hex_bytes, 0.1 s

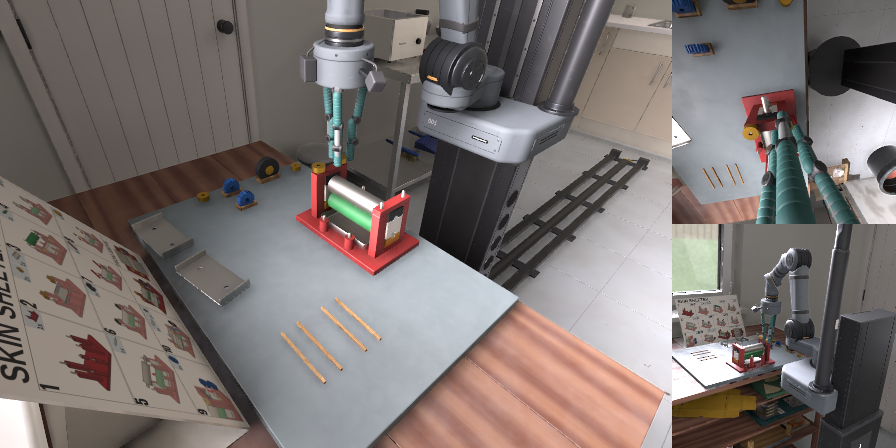R 18 319 654, 1 100 0, 23 0 97, 24. Base. Camera 467, 2 60 80, 100 -3 0

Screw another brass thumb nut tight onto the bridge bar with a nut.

8037FF7F7804800A76E67800800800
